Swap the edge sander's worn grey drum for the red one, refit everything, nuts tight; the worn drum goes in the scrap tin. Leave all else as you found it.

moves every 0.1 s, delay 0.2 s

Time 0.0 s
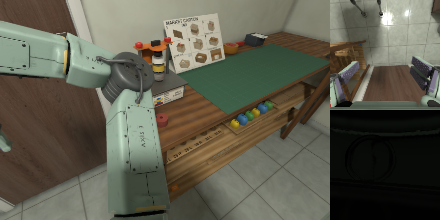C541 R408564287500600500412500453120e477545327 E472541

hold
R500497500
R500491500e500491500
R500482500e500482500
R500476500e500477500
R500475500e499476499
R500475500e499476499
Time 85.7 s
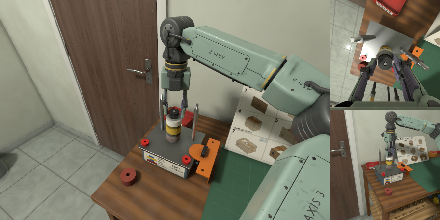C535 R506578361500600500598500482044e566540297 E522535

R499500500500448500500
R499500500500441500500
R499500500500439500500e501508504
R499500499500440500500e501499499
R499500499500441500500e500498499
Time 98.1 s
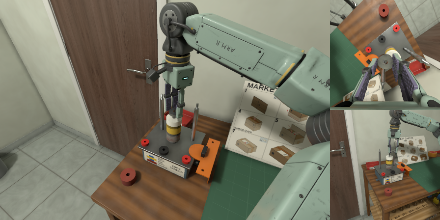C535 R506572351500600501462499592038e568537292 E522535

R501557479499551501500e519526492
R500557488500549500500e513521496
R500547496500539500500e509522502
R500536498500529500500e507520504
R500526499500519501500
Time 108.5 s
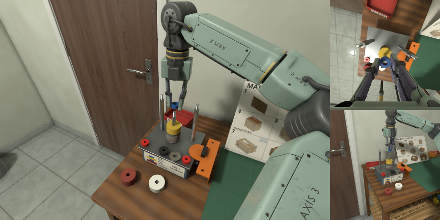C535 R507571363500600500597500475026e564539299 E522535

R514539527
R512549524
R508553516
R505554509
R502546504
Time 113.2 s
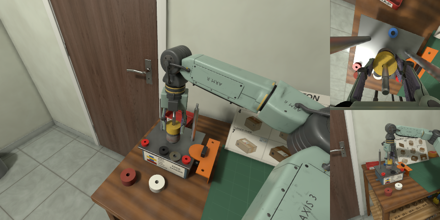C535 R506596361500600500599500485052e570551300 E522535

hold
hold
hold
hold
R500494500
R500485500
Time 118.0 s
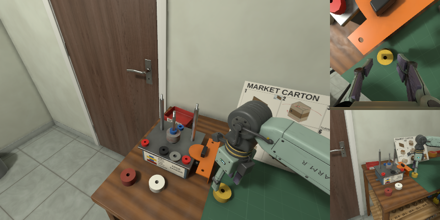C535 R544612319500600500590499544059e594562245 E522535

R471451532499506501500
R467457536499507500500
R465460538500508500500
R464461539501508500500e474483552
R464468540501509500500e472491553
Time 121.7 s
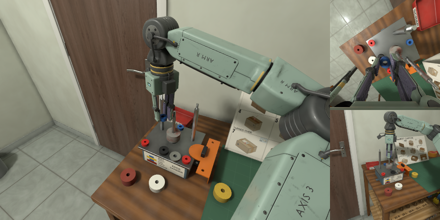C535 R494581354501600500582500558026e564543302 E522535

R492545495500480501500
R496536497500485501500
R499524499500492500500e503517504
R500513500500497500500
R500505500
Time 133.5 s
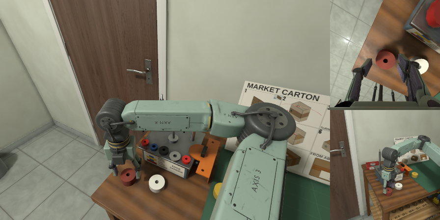C535 R465623331500600500600500505066e554561318 E522535

hold
R500500500
hold
hold
hold
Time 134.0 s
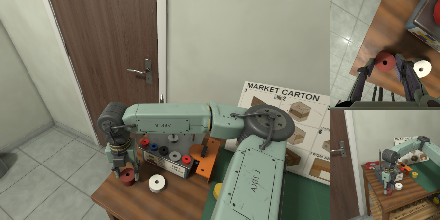C535 R465625331500600500600500505053e554562318 E522535

hold
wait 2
R500494500
R500487500
R502474502
R505463503e502489495
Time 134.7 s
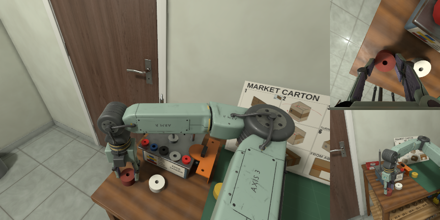C535 R465625331500600500600500505052e554561318 E522535

R509453507e504485492
R515447511
R521448515
R526451518
R531456522
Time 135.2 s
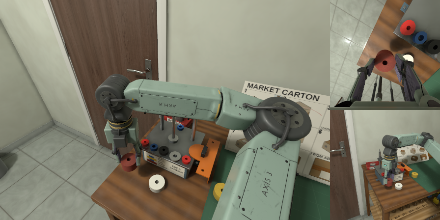C535 R469604334500600500600500505052e556554314 E522535

R534459525
R536461526
R537461527
R537462527e502493494
R535465525
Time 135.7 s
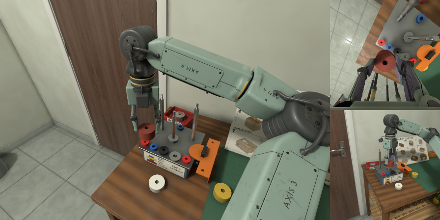C535 R485580346500600499600500506052e562547306 E522535

R531471522
R524481517
R517496513
R512509509e505499495
R506515505e506497492
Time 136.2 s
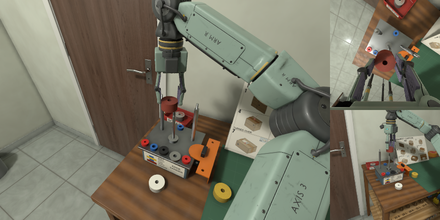C535 R502563358499600499600501506052e562543304 E522535

R502513501e505497493
R500508500e503499496
R500503500
hold
R500500500500500500504
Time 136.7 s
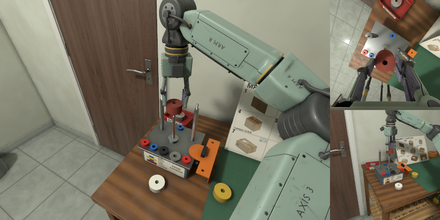C535 R506568361500600500600500506052e564542301 E522535

R500500500
R500504500
R500508500
R500511500
R500513500
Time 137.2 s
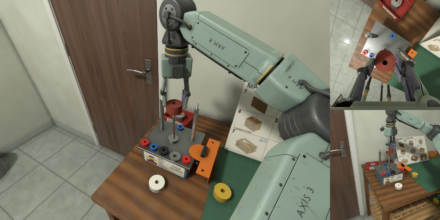C535 R506569361500600500600500506052e564543301 E522535

R500512500
R500510500
R500505500
hold
R500500500
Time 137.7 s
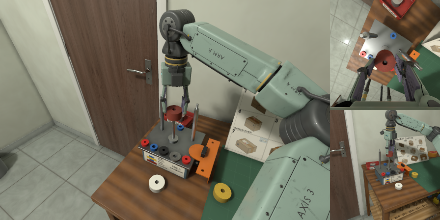C535 R506575361500600500600500506052e566545301 E522535

hold
R500501500
R500505500
R500510500
R500520500
R500529500
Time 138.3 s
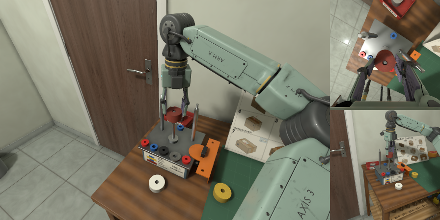C535 R506577361500600500600500506052e566546301 E522535

R500535500
R500537500
R500534500
R500528500
R500519500
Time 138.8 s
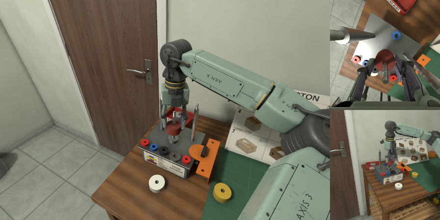C535 R506594361500600500600500506052e570553301 E522535

R500511500
R500505500
hold
hold
R500500500500500500512
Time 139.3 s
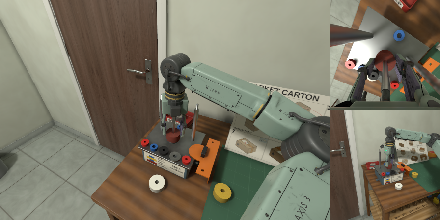C535 R506601361500600500600500506052e572557301 E522535

hold
hold
hold
hold
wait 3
R500497500500499500500
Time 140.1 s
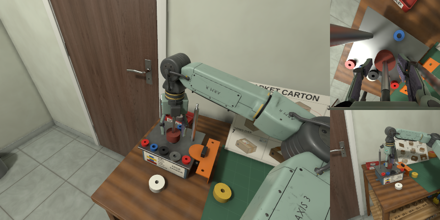C535 R506601361500600500600500506064e572557301 E522535

R500492500500498500500
R500481500500496500500
R500469500500493500500
R499457500500490500478
R499449499500487500500e488482504
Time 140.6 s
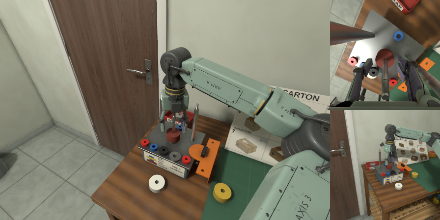C535 R506596361500600500599500510064e571556301 E522535

R496452497500485500500
R490462494500484500500
R483479490500482500500
R477496486500480499500
R473514484500477500500e495501505
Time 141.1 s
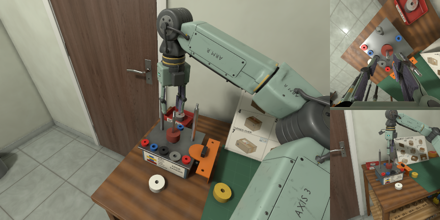C535 R503573359500600500594500535042e565547303 E522535

R471530483499473500500e499505504
R475543484499471500500e501516508
R482552489500473500500e504525509
R490552493500477501500e506517502
R496541497500483501500e506511499
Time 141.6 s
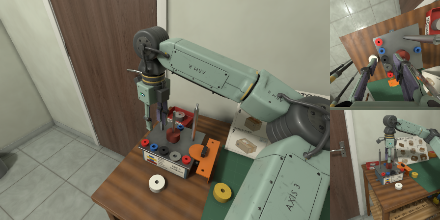C535 R489586351501600500567500574042e563549306 E522535

R499530499500489500500e505511500
R500521500e503510501
R500512500
hold
hold
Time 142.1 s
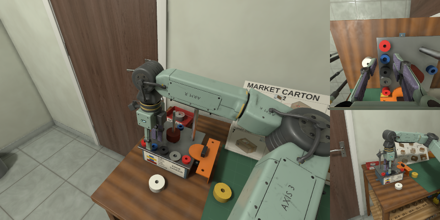C535 R487604349501600500549500587042e566556307 E522535

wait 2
R500504500
R500508500
R500510500
R500509500500500501481
R500506500
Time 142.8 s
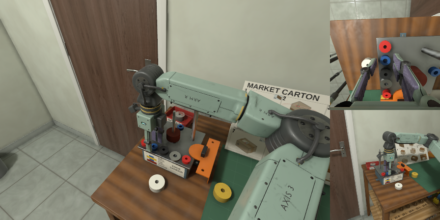C535 R487606349501600500549500587042e566558307 E522535

R500502500500500500500
R500500500
hold
hold
hold
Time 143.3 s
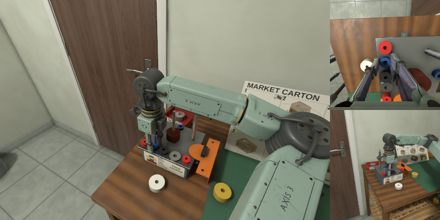C535 R487609349500600500549500587026e567559307 E522535

hold
R500494500
R500486500
R500474500
R501463501500499500500
R503451502
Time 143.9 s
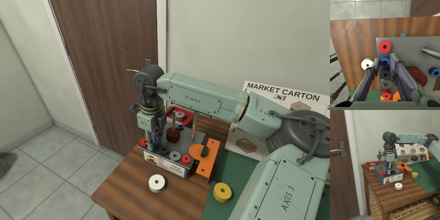C535 R487605349500600500549500587026e566558307 E522535

R507446505500499500500
R516446510500498500500
R525450515499496500500
R530463518499496499500
R531476519500496499500
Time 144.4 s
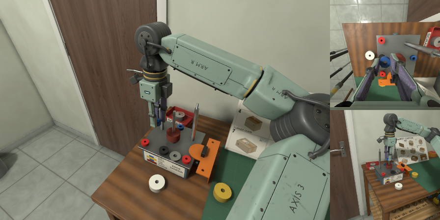C535 R492578353500600500546500589026e564547305 E522535

R526489516500496500500
R518501511500497500500
R510509506
R504512502
R501508500
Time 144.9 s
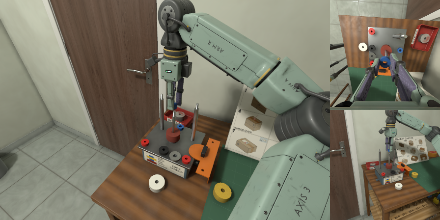C535 R505570360500600499540501592026e564545303 E522535

R500503500
hold
hold
R500504500
R500508500
R500512500500499500500e503500497
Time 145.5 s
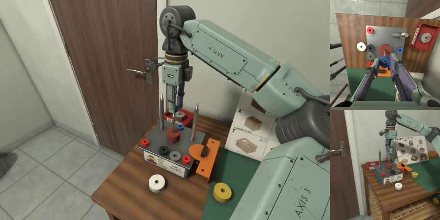C535 R506573361500600500540500592026e565546303 E522535

R500513500e503494493
R500512500e503496494
R500510500
hold
R500502500
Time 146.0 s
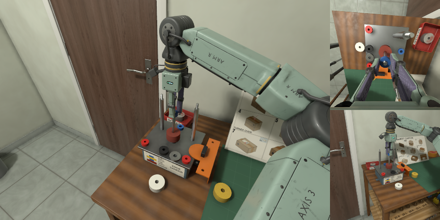C535 R505579361500600500539500592026e567546301 E522535

hold
hold
R500505500
R500512500
R500522500
R500529500
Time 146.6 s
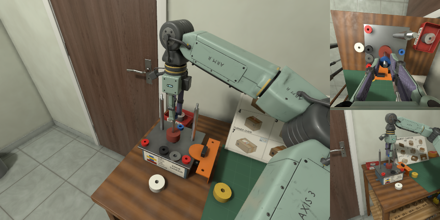C535 R505581361500600500539500592026e567547301 E522535

R500531500
R500528500
R500521500
R501513500
R501505500
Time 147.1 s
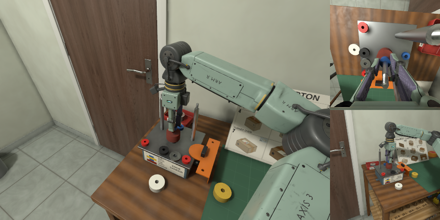C535 R505595361500600499539500592026e570553301 E522535

R500501500
hold
hold
R500500500500500500514
hold
hold
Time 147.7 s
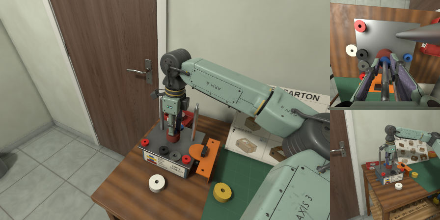C535 R506598361500600500539500592026e571555301 E522535

hold
hold
hold
R500497500500500500528
R500491500
R504483500
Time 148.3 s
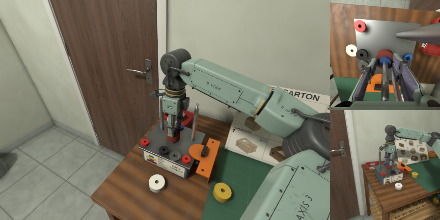C535 R506598361500600500539500592040e571555301 E522535

R509475501
R518477501
R529487502
R539500499
R549509493
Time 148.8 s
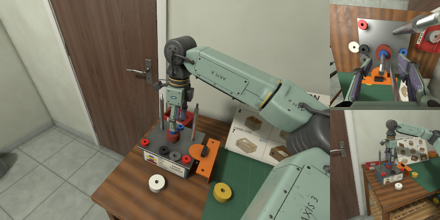C535 R510589361500600500539500592068e571551299 E522535

R550514482e526501459
R547517469e527499449
R538518458
R529518450
R520518446
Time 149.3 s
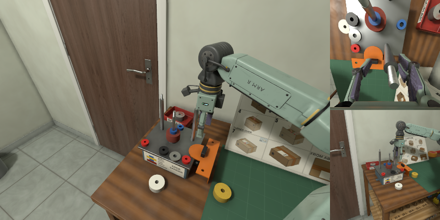C535 R534594354500600500540500592068e583553281 E522535

R513518444e512500440
R509523449e506497444
R506530458
R504536471
R501536484
